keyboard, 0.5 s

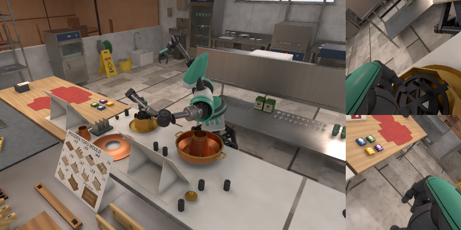R -87 564 1990, -1 100 0, -92 -1 39, 28, tips 15 17 124, 15 77 125, 7 43 74, -10 40 66, -21 39 60. L -239 851 1601, 0 100 2, -59 1 -80, 14, tips 15 -27 124, 15 -68 125, 7 -44 72, -10 -40 65, -21 -40 57. Base. Camera 981, 0 48 88, 100 0 0

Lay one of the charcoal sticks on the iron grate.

L> a29 r21 w29 q19 x1 index 0 1 0 middle -1 0 1 ring 0 0 1 little 0 1 1
